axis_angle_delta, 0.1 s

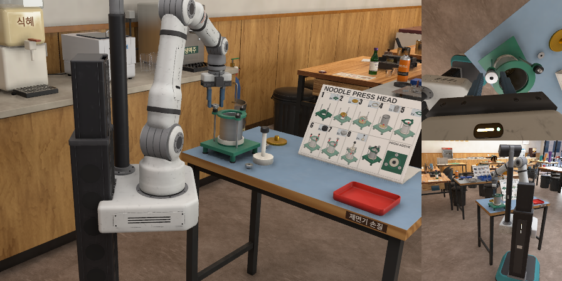R 270 388 197, 0 0 -100, 98 21 0, 38. Base. Camera 49 -1415 656, 11 94 -32, 99 -11 3

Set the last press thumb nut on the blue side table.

position: 0.0 0.0 0.0; rotation: 0.00 0.00 -1.00 24.8; gripper: 0.0
base: 0.0 0.0 0.0
